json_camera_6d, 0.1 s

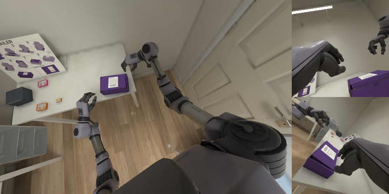R -125 -198 702, -34 34 88, -93 2 -37, 32, tips 15 23 125, 23 70 126, 5 70 126, -11 40 66, -27 38 60. L -341 -5 639, 23 -71 67, 15 70 69, 14, tips 15 -32 124, 22 -62 125, 5 -62 125, -11 -40 66, -27 -38 59. Base. Camera 1583, 0 -32 -95
{"right": {"position": [-0.125, -0.198, 0.702], "rotation": [0.145, 0.939, -0.313, -0.930, 0.022, -0.366], "gripper": 0.032, "thumb": [0.015, 0.023, 0.125], "index": [0.023, 0.070, 0.126], "middle": [0.005, 0.070, 0.126], "ring": [-0.011, 0.040, 0.066], "little": [-0.027, 0.038, 0.060]}, "left": {"position": [-0.341, -0.005, 0.639], "rotation": [0.961, 0.057, -0.269, 0.153, 0.704, 0.694], "gripper": 0.014, "thumb": [0.015, -0.032, 0.124], "index": [0.022, -0.062, 0.125], "middle": [0.005, -0.062, 0.125], "ring": [-0.011, -0.040, 0.066], "little": [-0.027, -0.038, 0.059]}, "base": [0.000, 0.000, 0.000]}

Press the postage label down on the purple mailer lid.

{"right": {"position": [-0.133, -0.192, 0.704], "rotation": [0.146, 0.938, -0.313, -0.930, 0.022, -0.366], "gripper": 0.027, "thumb": [0.015, 0.026, 0.125], "index": [0.023, 0.067, 0.126], "middle": [0.005, 0.067, 0.126], "ring": [-0.012, 0.039, 0.066], "little": [-0.027, 0.038, 0.060]}, "left": {"position": [-0.341, -0.005, 0.639], "rotation": [0.961, 0.057, -0.269, 0.153, 0.703, 0.694], "gripper": 0.015, "thumb": [0.015, -0.032, 0.124], "index": [0.021, -0.061, 0.126], "middle": [0.005, -0.062, 0.125], "ring": [-0.012, -0.041, 0.065], "little": [-0.027, -0.038, 0.059]}, "base": [0.000, 0.000, 0.000]}
